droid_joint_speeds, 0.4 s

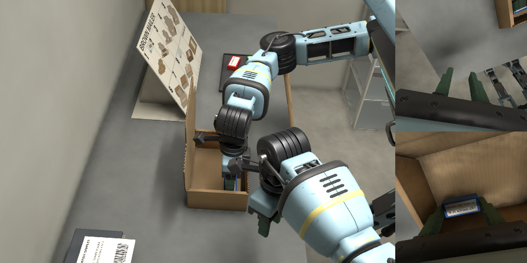R joints 106 3 -88 76 78 -89 73, 509 44 39, -1 -1 -100, 0 -100 1, 71. L joints 118 60 -81 120 96 -98 25, 432 273 174, 0 -1 -100, -58 -81 1, 34. Torso joints 398. Base. Camera 544 815 901, 5 -74 -67, -100 -7 1

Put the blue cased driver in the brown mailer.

[-0.02, -0.01, -0.07, -0.03, 0.00, 0.08, -0.01, 0.44, 0.00, 0.00, 0.00, -0.01, 0.00, 0.00, 0.00, 0.69, 0.001, 0.000, 0.000, 0.000]
